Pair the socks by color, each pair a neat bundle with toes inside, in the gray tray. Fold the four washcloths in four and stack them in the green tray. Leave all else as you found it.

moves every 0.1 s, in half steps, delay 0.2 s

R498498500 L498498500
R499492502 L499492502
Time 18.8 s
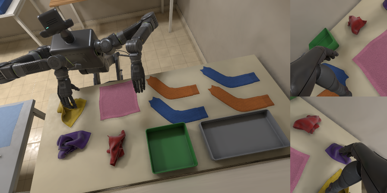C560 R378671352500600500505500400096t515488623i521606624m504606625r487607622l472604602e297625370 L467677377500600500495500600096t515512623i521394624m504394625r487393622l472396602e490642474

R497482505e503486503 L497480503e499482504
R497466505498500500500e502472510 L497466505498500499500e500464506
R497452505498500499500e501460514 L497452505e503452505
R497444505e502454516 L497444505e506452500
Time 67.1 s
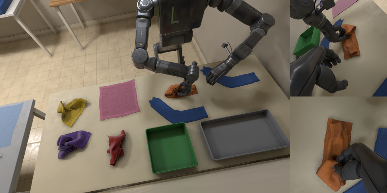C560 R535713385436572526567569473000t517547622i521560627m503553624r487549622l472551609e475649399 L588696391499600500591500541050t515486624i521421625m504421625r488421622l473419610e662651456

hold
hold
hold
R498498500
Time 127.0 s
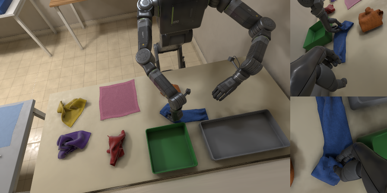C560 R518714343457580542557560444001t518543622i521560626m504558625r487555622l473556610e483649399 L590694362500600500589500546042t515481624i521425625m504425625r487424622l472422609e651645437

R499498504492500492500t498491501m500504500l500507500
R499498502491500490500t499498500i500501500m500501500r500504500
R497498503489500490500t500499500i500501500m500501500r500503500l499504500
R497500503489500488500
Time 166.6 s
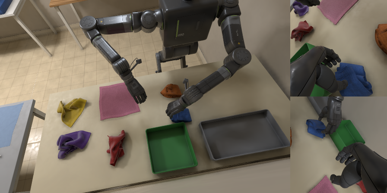C560 R472683357500600500563500423041t515519625i521575626m504575625r487576621l472577609e409617435 L525702340521598501598479505052t515486624i521420625m504420625r488420622l473418609e602645382

hold
L502492501500500502500
hold
hold
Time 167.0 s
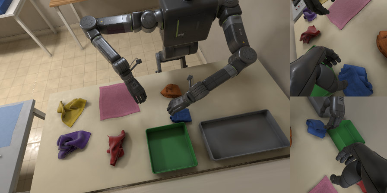C560 R472683357500600500563500423041t515519625i521575626m504575625r487576621l472577609e409617435 L526696340514599501599486507052t515487624i521420625m504419625r488419622l473418609e607644382

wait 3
L502498501
hold
hold
L502498501t500502500i500497500
Lt500513501i500484498m500491500r500496499l500499500
Lt500531496i500467492m500478497r500487499l499490498
Lt500541486i500460484m500462489r500467492l499480494
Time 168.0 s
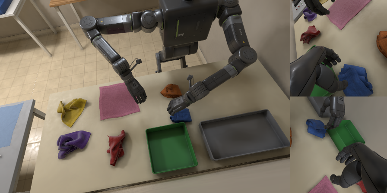C560 R472683357500600500563500423041t515519625i521575626m504575625r487576621l472577609e409617435 L526695340514599501599486507055t515488625i521417625m504419625r488419622l473418609e607644382

Lt501533483m500464486r500459485l498470485
Lt498519487i500483489r500469487l499472480
Lt500507493m500487492l499481484
Lt500503497m500494496r500493495l499489489
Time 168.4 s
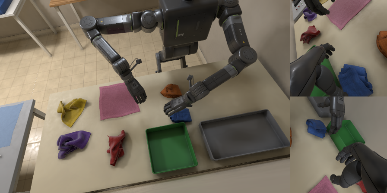C560 R472683357500600500563500423041t515519625i521575626m504575625r487576621l472577609e409617435 L526695340514599501599486507096t515532611i521376610m504378614r488380611l471390598e607644382

Lt501501498
L505502503500502502500t500494505i500505505m500507506r500507506l502505506
L513508503499506504500t500488509i500511509m500512510r500512510l502510511
L521516503500512508500t500489509i500512510m500512510r500511509l501505505
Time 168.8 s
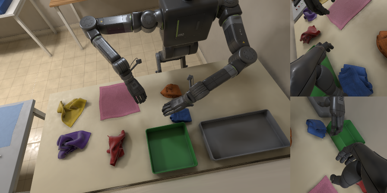C560 R472683357500600500563500423041t515519625i521575626m504575625r487576621l472577609e409617435 L526695340514599501599486507096t515536607i521370607m504370609r487370605l470376585e607644382

L525522502500516510500t500493505i500506504m500505504l500504504
L528526503500518510500t500498502i500501500m500501500l500502502
L528528503501518512500t500501499i500504502m500503501r500501500
L525528502501518512500t500506496i500501501m500501501
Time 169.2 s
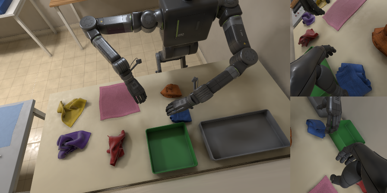C560 R472683357500600500563500423041t515519625i521575626m504575625r487576621l472577609e409617435 L530699340509600500600491498096t515524617i521382616m504382619r488382615l471384594e611647383

L519530501500516510500t500500499i500502502m500501501
L513528503500514508500t500494502i500501500m500501500
L509532504501510504500t500484507i500507503m500505501
L507534502500506502500t500499501i500499500m500499500
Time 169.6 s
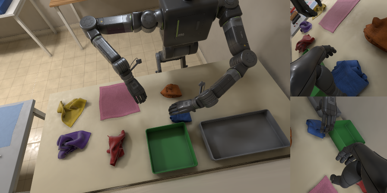C560 R472683357500600500563500423041t515519625i521575626m504575625r487576621l472577609e409617435 L534705340501600500599499487096t515525615i521384618m504383619r488383615l472386595e613653386

L502536501500506500500t500498501i500501500m500501500
L502534501t500506498i500497499m500498500
L502532501498506500500m500499499e488506501
L504528501
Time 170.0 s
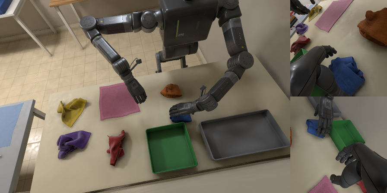C560 R472683357500600500563500423041t515519625i521575626m504575625r487576621l472577609e409617435 L535713340500600500598500481096t515518619i521386619m504385620r488383615l472386595e612656387

L504522501500504500500m500499500
L503514503
L502506501
hold
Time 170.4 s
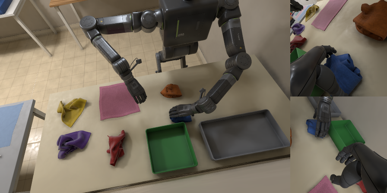C560 R472683357500600500563500423041t515519625i521575626m504575625r487576621l472577609e409617435 L535718340500600500598500479096t515522618i521384618m504383619r488383615l472386595e610658388

hold
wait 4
L500500502t500499500i500501500m500501500r500505503l500505504
L500502502t500493503i500505502m500503501r500507504l500506505
Lt500498501i500502502m500503502r500501501l500502501
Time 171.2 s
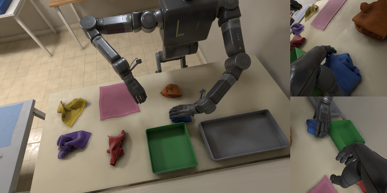C560 R472683357500600500563500423041t515519625i521575626m504575625r487576621l472577609e409617435 L535719340500600500598500479096t515522618i521384618m504383619r488383615l472386595e609658388

Lt500497502i500503502m500505503r500503502l500502501
Li500504503m500505503
Li500504502
Lt500494502i500504501m500502500r500504502l500504503
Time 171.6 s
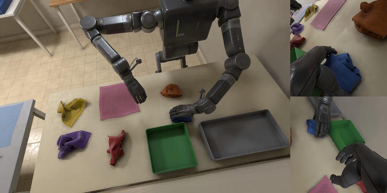C560 R472683357500600500563500423041t515519625i521575626m504575625r487576621l472577609e409617435 L535719341500600500598500479096t515518620i521388621m504388622r488388619l472391599e609659388

Lt500485504i500507502m500504501r500505502l500505503
Lt500483504i500508502m500505501
Lt500483503i500508503m500505501
Lt500479503i500512504m500508502r500503500l500501501
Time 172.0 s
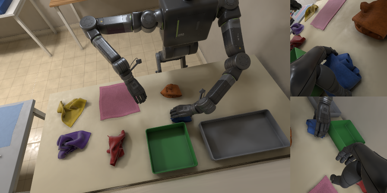C560 R472683357500600500563500423041t515519625i521575626m504575625r487576621l472577609e409617435 L535719341500600500598500479096t515508623i521395623m504392624r488393621l472396602e609659388

Lt501480502i500513503m500515501r500508500l501505503
Lt500490501i500511501m500511501r500512500l501509505
Lt500500499i500504499m500505500l500506503
Lt500508499i500498499m500499500r500503500l500503502
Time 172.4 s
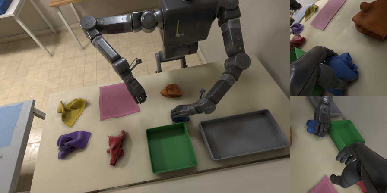C560 R472683357500600500563500423041t515519625i521575626m504575625r487576621l472577609e409617435 L535719341500600500598500479063t516485627i521409627m504405625r488400621l472400605e609659388

Lt500515499i500492499m500495500r500497500l500498499
Lt499518499i500490499m500494500r500494500l500495498
hold
hold
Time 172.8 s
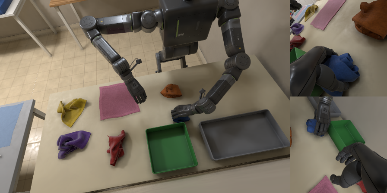C560 R472683357500600500563500423041t515519625i521575626m504575625r487576621l472577609e409617435 L535719341500600500598500479076t515496626i521406626m504404625r488404622l472403606e609659388

Lt500501499i500502500m500503500r500503500l500502501
Lt500498499i500503500
hold
Lt500495501i500503500m500502500r500504500l500503501
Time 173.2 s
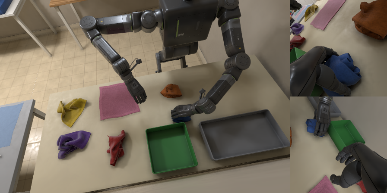C560 R472683357500600500563500423041t515519625i521575626m504575625r487576621l472577609e409617435 L535719341500600500598500479087t515505625i521403626m504403625r488402621l472402606e609659388

Lt501482502i500510501m500506500r500507500l500506502
Lt501469500i500516501m500510500l500505502
Lt502469497i500516500m500510499r500504500
Lt501476495i500514499m500510499r500505500l500504501
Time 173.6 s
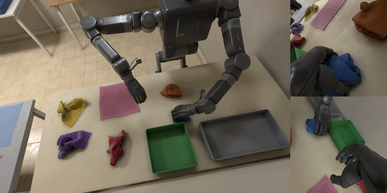C560 R472683357500600500563500423041t515519625i521575626m504575625r487576621l472577609e409617435 L535719341500600500598500479068t515492626i521411626m504408625r488408621l472408608e609659388

Lt501481493i500518496m500515498r500507500l500505501
Lt500495498i500509498m500509500r500505500l500503500
Lt499515502i500494500m500499501r500501500l500501500
Lt498528503i500484501m500490501r500498500l500499500
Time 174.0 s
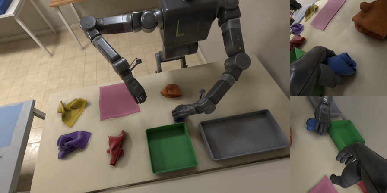C560 R472683357500600500563500423041t515519625i521575626m504575625r487576621l472577609e409617435 L535719341500600500598500479021t517463621i521431624m504424624r488415621l472413609e609659388

Lt499526502i500485501m500490501
Li500492500m500495500
Lt500505500i500498500
hold
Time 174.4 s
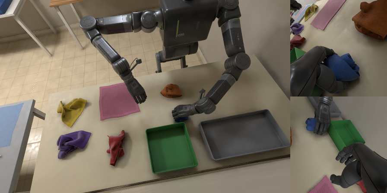C560 R472683357500600500563500423041t515519625i521575626m504575625r487576621l472577609e409617435 L535719341500600500598500479060t515490624i521415625m504415625r488414621l472412609e609659388

Lt500495500i500503500m500503500r500503500l500503500
Lt500492500m500502500r500506500l500506500
Lt501480498i500510499m500505499
Lt502470494i500516498m500508498r500505500l500504500
Lt501479496i500512499m500508499r500506500l500505500
